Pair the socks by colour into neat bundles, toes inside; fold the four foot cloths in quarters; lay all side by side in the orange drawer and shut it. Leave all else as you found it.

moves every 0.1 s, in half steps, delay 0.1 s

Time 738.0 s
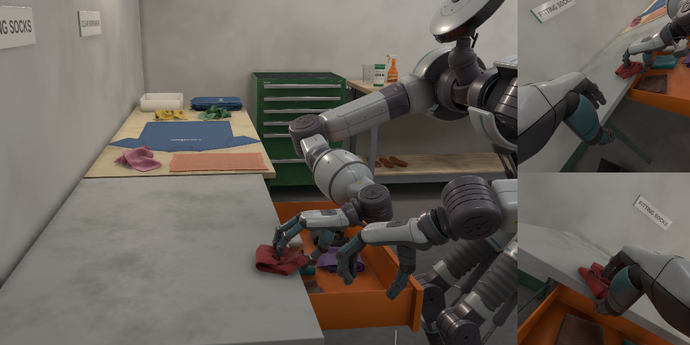C518 R524644532446584493416446490052t521522653i529595654m506594655e544593647 L558622464481598510586521454064t521484653i530400655m506400655e700562438

Rt500504500i500497500m500498500
R500502500500500502500t500509499i500493499m500496499
R504502501499500510500t501511499i500491499m500495499e499496490
R510504501500500518500t501510499i500492499m500494499
R514506502499500520500t500507499i500493499m500494499
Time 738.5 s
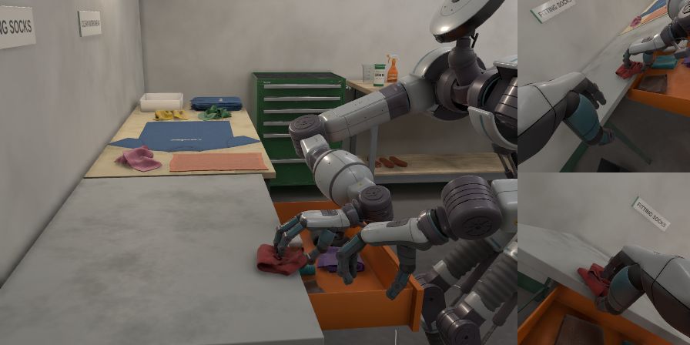C518 R525644532442581492419442490040t522531652i530591654m506591654e544593646 L558622464481598510586521454064t521484653i530400655m506400655e700562438

R514506500497500520500t500505499i500493499m500495499
R510504501497500520500t500505499i500493499m500495499
R510504501498500518500m500496500e511522491
R510504501498500516500t500504500i500495500m500496500e513528496
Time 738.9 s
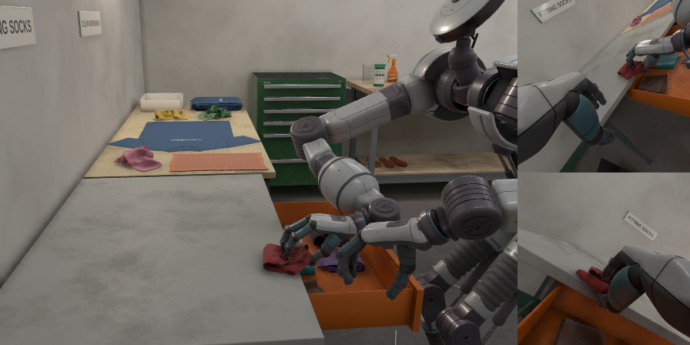C518 R527644532431572491429430491028t522537651i530585653m506585653e545596643 L558622464481598510586521454064t521484653i530400655m506400655e700562438

R510504501498500514500i500495500m500497500e512528498
R508504501498500512500t500504500i500495500m500496500e512526500
R506504501499500510500t500504499i500494499m500496500e512526502
R506502501499500508500t500504499i500494499m500495500e512526504
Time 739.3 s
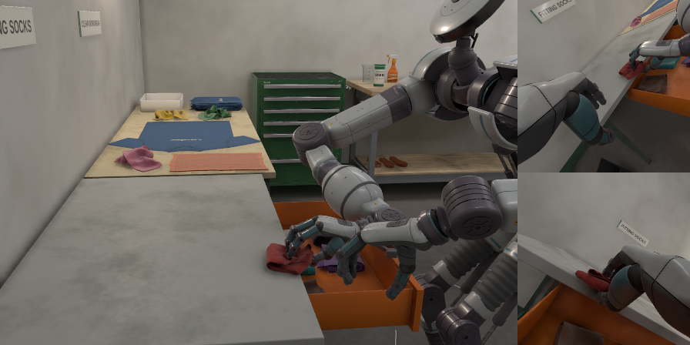C518 R528645532424565490436424492022t522540651i530583654m506582654e548601644 L558622464481598510586521454064t521484653i530400655m506400655e700562438

R506500501499500506500t500504499i500493499e512524504
R506498501499500506500m500496499e511522506
R506498501t500504500m500496499e511522506
R504498501500500502500i500495499e511522508
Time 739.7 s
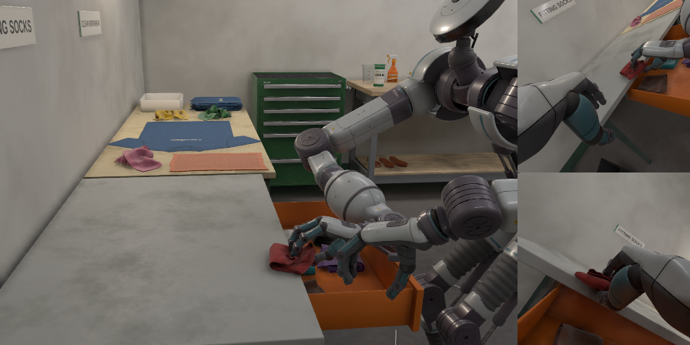C518 R530644532421561490440421492017t522542651i530579654m506579654e550606645 L558622464481598510586521454064t521484653i530400655m506400655e700562438

R502498500500500502500t500504499e509520507
Rt500505499i500494499m500496499e505512505
hold
hold
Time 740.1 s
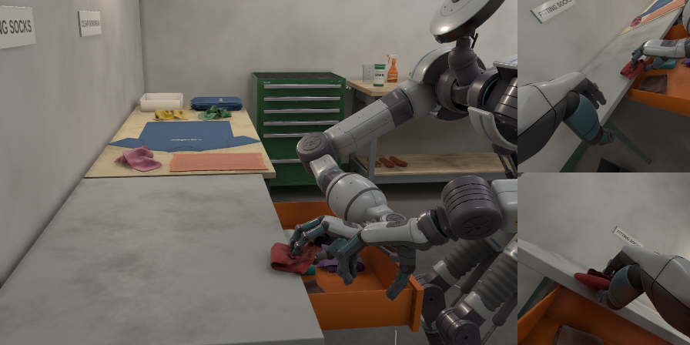C518 R530643532421560490440420493014t522544651i530578654m506577654e551608646 L558622464481598510586521454064t521484653i530400655m506400655e700562438

Rt500505499i500494498m500496499
Re506510503
R500500500i500493498e511518508
Re513522508
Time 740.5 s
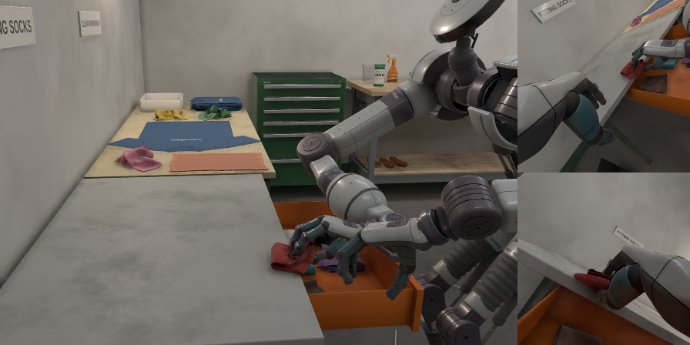C518 R530643532421560490441420493013t522544652i530577654m506577654e552610647 L558622464481598510586521454064t521484653i530400655m506400655e700562438

Re511520508
R500500500
hold
hold
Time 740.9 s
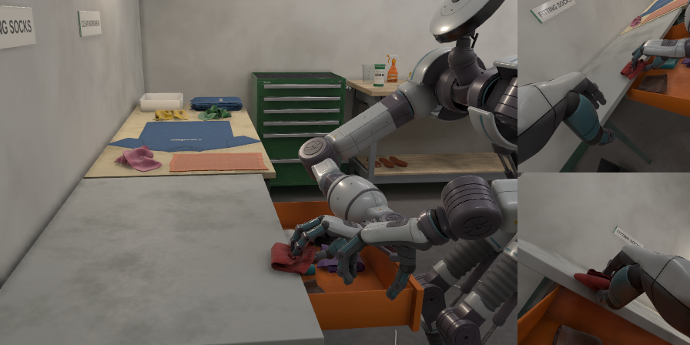C518 R530643532421560490441420493013t522544652i530577654m506576654e554612648 L558622464481598510586521454064t521484653i530400655m506400655e700562438

hold
Re506510503
R500500500e511518506
Re509514505
hold
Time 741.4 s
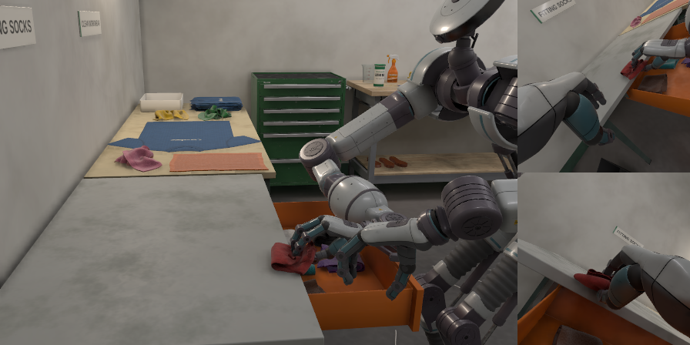C518 R530643532421560490440420493012t522544652i530577654m506576654e555615649 L558622464481598510586521454064t521484653i530400655m506400655e700562438

hold
hold
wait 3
R516472504501492494500e505512525
R529448510501484490500e514524550
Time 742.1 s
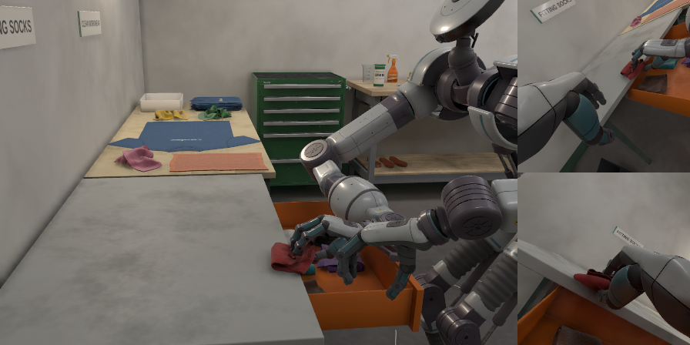C518 R530643532421560489440420492012t522544652i530577654m506576654e556616651 L558622464481598510586521454064t521484653i530400655m506400655e700562438

R533452512501480492500t500506499e515526558
R529470510501478494500e505508551
R527486508501476496500m500497500
R526490505501474496500t500506498i499494499m500496499
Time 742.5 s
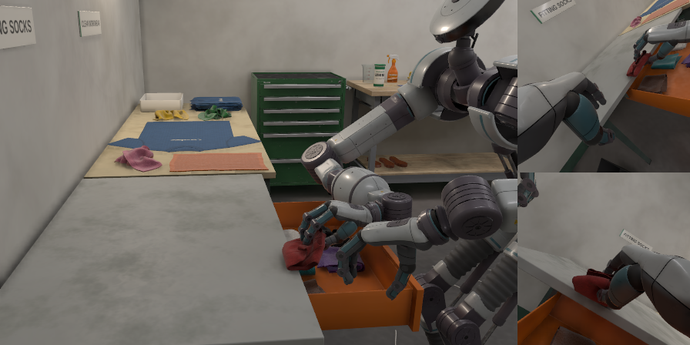C518 R538634534427565479437424482011t522544652i530576654m506576654e557618662 L558622464481598510586521454064t521484653i530400655m506400655e700562438

R525496507503474496500
R523494507500474498500t500507498e486472549
R523496507500472498500i500494498m501496499e485468551
R523496507500472498500e487468553
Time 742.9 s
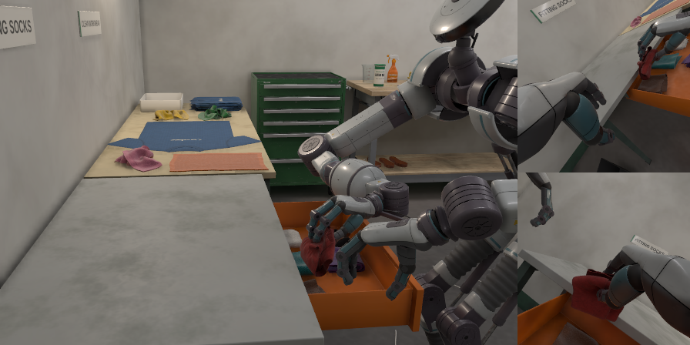C518 R543633535434567466441426469011t522544652i529575654m505575654e554613672 L558622464481598510586521454064t521484653i530400655m506400655e700562438

R521496507501472496500e489468551
R521498507501470496500i500494498e489466551
R521498507500470498500e489464551
R521498507500472498500e492464547
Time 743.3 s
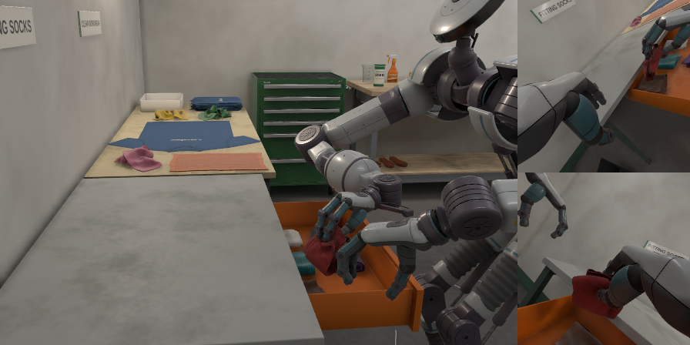C518 R549632536444568454447427457010t523544652i530575654m506574654e552606682 L558622464481598510586521454064t521484653i530400655m506400655e700562438

R521498507502472498500e494462546
R522500505502470498500e494464544
R522500505500472498500e495464540
R524502505500472498500e495466538
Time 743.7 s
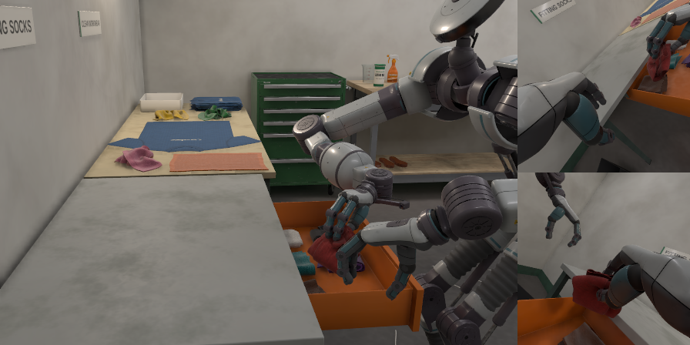C518 R554632537455569444457428446010t523544652i530575654m506574654e551599691 L558623464481598510586521454064t521484653i530400655m506400655e700562438

R524502505500472498500e497468536
R524504505500470498500
R524504503500470498500
R524508505502470498500
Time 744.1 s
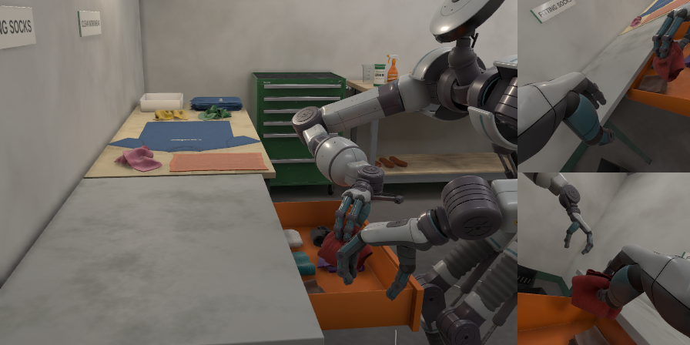C518 R560632537468570436469428437010t523544652i530575654m506574654e551593698 L558622464481598510586521454064t521484653i530400655m506400655e700562438

R524508503502470498500e501480522
R524508503500472500500e502484518
R522512503500472500500
R522514503500472498500
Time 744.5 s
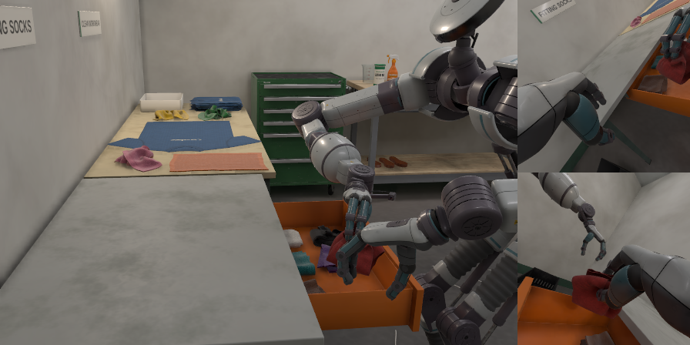C518 R566634538481571432482429432010t523544652i530575654m506574654e551590702 L558622464481598510586521454064t521484653i530400655m506400655e700562438

R522514501502474498500
R520516501502474498500
R518520500502476498500
R516530500502478500500
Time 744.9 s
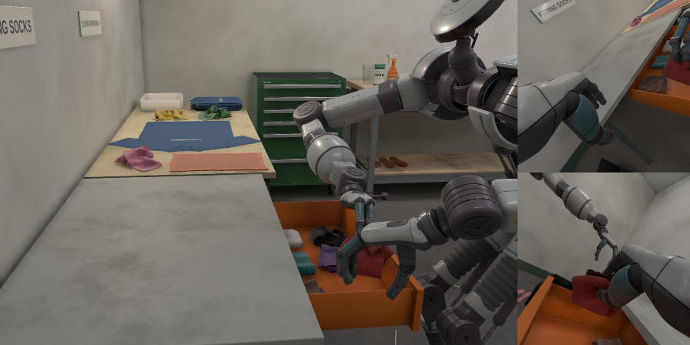C518 R572638538496572431496430428010t524544652i530575654m506574654e553592704 L558622464481598510586521454064t521484653i530400655m506400655e700562438

R514548498502478500500
R512560498502480498500
R508542499
hold
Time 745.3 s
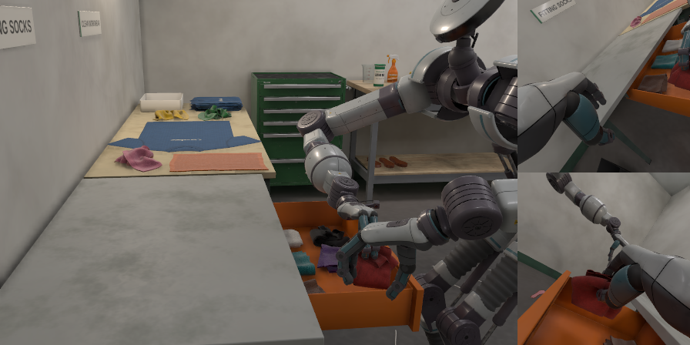C518 R575648538506573432506432427010t524544652i530575654m506574654e559604704 L558622464481598510586521454064t521484653i530400655m506400655e700562438

R500500500m500497499
hold
hold
hold
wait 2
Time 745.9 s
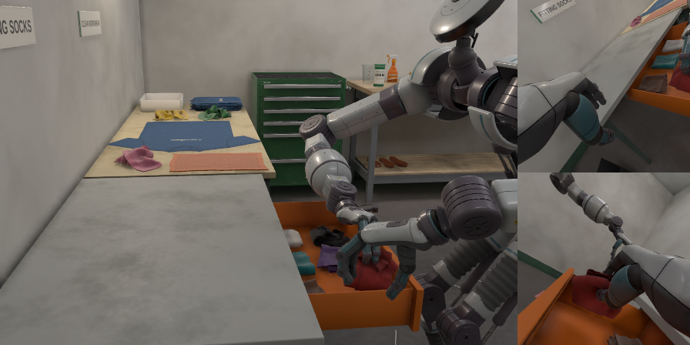C518 R575649538506573432506432427010t524544652i530575654m506573654e559604704 L558622464481598510586521454064t521484653i530400655m506400655e700562438

hold
hold
hold
R500500500500498502500
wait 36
R502516486
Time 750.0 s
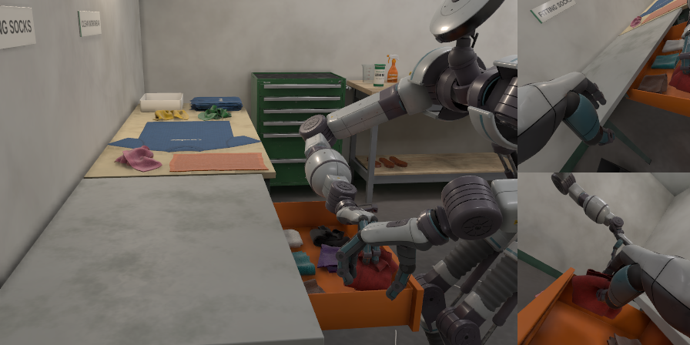C518 R575649538506573432507432427010t524544652i530575654m506573654e559604704 L558622464481598510586521454064t521484653i530400655m506400655e700562438

R504530472
R504536470502500500500
R503534474
R502532482502500500500
